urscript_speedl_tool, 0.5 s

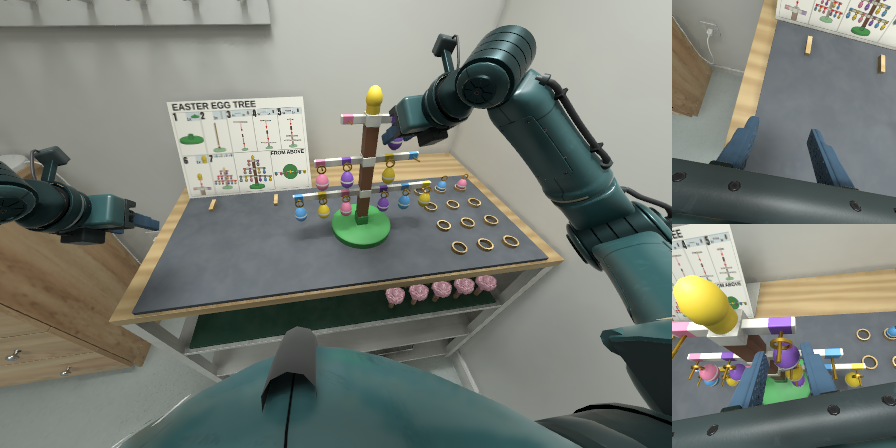R 125 191 451, -26 66 70, 94 0 34, 38. L -399 315 314, -8 82 56, 99 0 14, 56. Base. Camera 1340, 0 70 71, 100 0 0

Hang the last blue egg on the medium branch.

speedl(in_tool([-0.047, 0.070, -0.042, -0.04, 0.00, 0.04]), a=5) # right
rq_move(167) # right
speedl(in_tool([0.000, 0.000, 0.000, 0.00, 0.00, 0.00]), a=5) # left
rq_move(125) # left
set_base([0.000, 0.000, 0.000])
